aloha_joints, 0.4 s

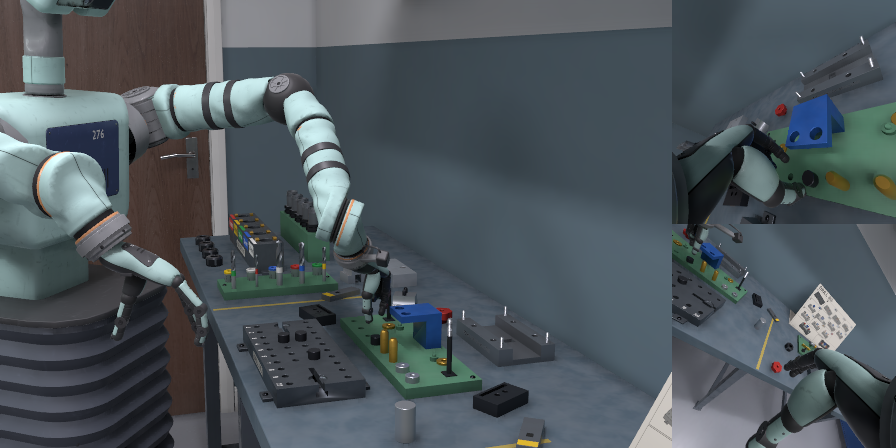R joints 96 102 -106 128 79 -42 55, 423 -331 186, 0 0 -100, 97 26 0, 81, tips 13 -10 103, 18 89 104, 3 90 105. L joints 103 25 -124 74 122 -91 173, 536 160 74, 0 0 -100, -18 -98 0, 19, tips 13 -17 105, 13 -61 105, 5 -37 62. Torso joints 311. Base. Camera 928 -1108 500, -34 92 -20, 94 34 -1
[1.805, 0.435, -2.159, 1.298, 2.128, -1.595, 3.018, 0.23, 0.013, -0.017, 0.105, 0.013, -0.061, 0.105, 0.005, -0.037, 0.062, 1.673, 1.775, -1.850, 2.232, 1.371, -0.739, 0.958, 1.00, 0.013, -0.010, 0.103, 0.018, 0.089, 0.104, 0.003, 0.090, 0.105, 0.311, 0.000, 0.000, 0.000]

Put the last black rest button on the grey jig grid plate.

[1.772, 0.393, -2.190, 1.246, 2.133, -1.565, 3.019, 0.23, 0.013, -0.017, 0.105, 0.013, -0.061, 0.105, 0.005, -0.037, 0.063, 1.675, 1.778, -1.850, 2.233, 1.374, -0.739, 0.955, 1.00, 0.013, -0.010, 0.103, 0.018, 0.089, 0.104, 0.003, 0.090, 0.105, 0.310, 0.000, 0.000, 0.000]
